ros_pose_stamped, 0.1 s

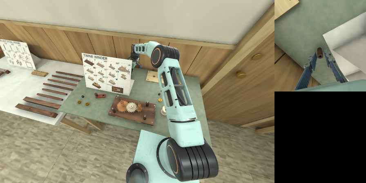R 616 405 49, 5 25 -97, -98 18 0, 31. Base. Camera -11 155 692, 55 16 -82, 27 -96 0
pose: {position: {x: 0.6158, y: 0.4045, z: 0.0489}, orientation: {x: -0.635, y: 0.762, z: 0.083, w: 0.100}}
gripper: {position: 0.0313}
base: {forward: 0.0000, left: 0.0000, turn_left: 0.000}

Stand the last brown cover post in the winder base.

pose: {position: {x: 0.6157, y: 0.4046, z: 0.0491}, orientation: {x: -0.634, y: 0.763, z: 0.082, w: 0.100}}
gripper: {position: 0.0001}
